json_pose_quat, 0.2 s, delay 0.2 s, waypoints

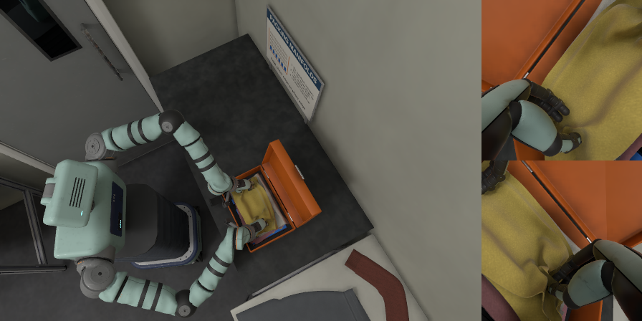R 628 -99 69, 2 1 -100, 92 40 2, 0, tips 13 35 102, 17 46 105, 3 45 104. L 584 66 51, -5 -2 -100, -97 -23 5, 26, tips 13 -21 104, 17 -60 105, 3 -60 105. Base. Camera 627 -246 1319, -3 33 -94, 99 -10 -7
{"right": {"position": [0.628, -0.099, 0.069], "rotation": [0.005, 0.549, 0.835, 0.008], "gripper": 0.000, "thumb": [0.013, 0.035, 0.102], "index": [0.017, 0.046, 0.105], "middle": [0.003, 0.045, 0.104]}, "left": {"position": [0.584, 0.066, 0.051], "rotation": [0.022, 0.783, -0.621, -0.016], "gripper": 0.026, "thumb": [0.013, -0.021, 0.104], "index": [0.017, -0.060, 0.105], "middle": [0.003, -0.060, 0.105]}, "base": [0.000, 0.000, 0.000]}

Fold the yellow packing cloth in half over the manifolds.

{"right": {"position": [0.627, -0.100, 0.069], "thumb": [0.017, 0.058, 0.090], "index": [0.017, 0.027, 0.096], "middle": [0.004, 0.039, 0.101]}, "left": {"position": [0.583, 0.065, 0.050], "rotation": [0.024, 0.784, -0.621, -0.017], "gripper": 0.000, "thumb": [0.016, -0.048, 0.094], "index": [0.017, -0.042, 0.099], "middle": [0.003, -0.051, 0.102]}, "base": [0.000, 0.000, -0.001]}
